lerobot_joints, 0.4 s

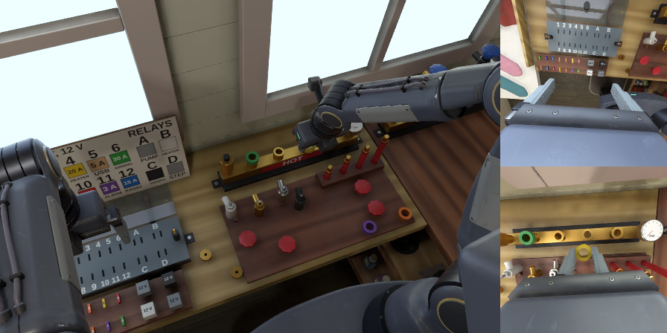R joints -19 31 -7 107 -35 34 37, 498 -137 107, 29 1 -96, 2 -100 0, 31. L joints 1 -5 -8 102 -21 80 -6, 337 350 278, 0 0 -100, 0 -100 0, 110. Torso joints 496. Base. Camera 38 193 884, 49 -19 -85, -35 -94 1
{"right_j1.pos": -19.0, "right_j2.pos": 31.3, "right_j3.pos": -7.4, "right_j4.pos": 107.3, "right_j5.pos": -35.0, "right_j6.pos": 33.6, "right_j7.pos": 36.8, "right_grip.pos": 28, "left_j1.pos": 0.9, "left_j2.pos": -5.1, "left_j3.pos": -8.4, "left_j4.pos": 102.3, "left_j5.pos": -20.9, "left_j6.pos": 80.1, "left_j7.pos": -6.1, "left_grip.pos": 100, "t1.pos": 495.8, "forward.pos": 0.0, "left.pos": 0.0, "turn_left.pos": 0.0}

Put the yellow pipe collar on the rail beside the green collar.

{"right_j1.pos": -23.9, "right_j2.pos": 41.5, "right_j3.pos": -7.8, "right_j4.pos": 98.8, "right_j5.pos": -34.5, "right_j6.pos": 34.2, "right_j7.pos": 43.3, "right_grip.pos": 17, "left_j1.pos": 0.9, "left_j2.pos": -5.2, "left_j3.pos": -8.4, "left_j4.pos": 102.3, "left_j5.pos": -20.9, "left_j6.pos": 80.1, "left_j7.pos": -6.1, "left_grip.pos": 100, "t1.pos": 495.9, "forward.pos": -0.2, "left.pos": 0.1, "turn_left.pos": 0.0}
